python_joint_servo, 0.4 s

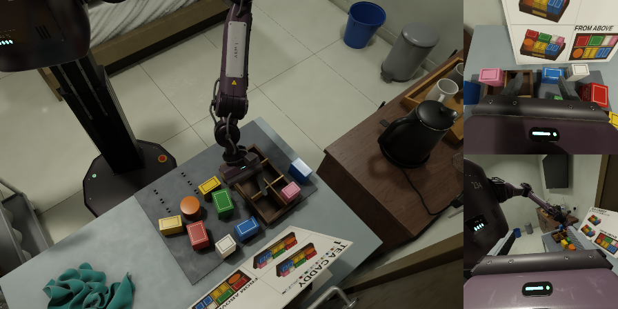R joints 37 96 -55 136 -3 52 -104, 320 -97 477, -8 99 -7, 99 8 -11, 110. L joints 75 77 -118 98 -5 -29 -73, 539 447 152, 68 16 -71, 23 -97 0, 73. Torso joints 897. Base. Camera 845 272 1015, -46 16 -87, 29 96 2
right.servo_j([0.652, 1.684, -0.966, 2.380, -0.046, 0.912, -1.816])
right.gripper.move(0.110)
left.servo_j([1.310, 1.345, -2.054, 1.715, -0.094, -0.500, -1.271])
left.gripper.move(0.073)
torso.move(0.897)
base.move(0.000, 0.000, 0.000)

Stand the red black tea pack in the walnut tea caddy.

right.servo_j([0.654, 1.688, -0.964, 2.383, -0.042, 0.913, -1.810])
left.servo_j([1.319, 1.207, -2.046, 1.815, -0.149, -0.634, -1.239])
torso.move(0.895)
